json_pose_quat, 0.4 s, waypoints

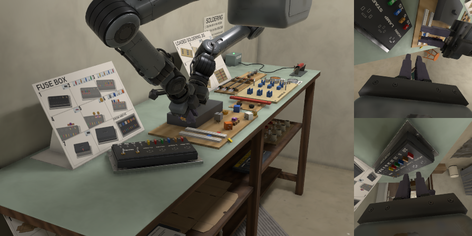R 261 36 128, 0 67 -74, -98 -13 -12, 18. L 205 97 163, 0 -68 -74, 0 -74 68, 14. Base. Camera -436 1377 649, 45 -83 -33, -88 -48 1
{"right": {"position": [0.261, 0.036, 0.128], "rotation": [0.276, -0.716, 0.598, 0.231], "gripper": 0.018}, "left": {"position": [0.205, 0.097, 0.163], "rotation": [0.364, 0.931, -0.002, 0.002], "gripper": 0.014}, "base": [0.000, 0.000, 0.000]}

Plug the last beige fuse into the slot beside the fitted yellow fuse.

{"right": {"position": [0.260, 0.054, 0.134], "rotation": [0.273, -0.655, 0.651, 0.269], "gripper": 0.014}, "left": {"position": [0.206, 0.097, 0.162]}}
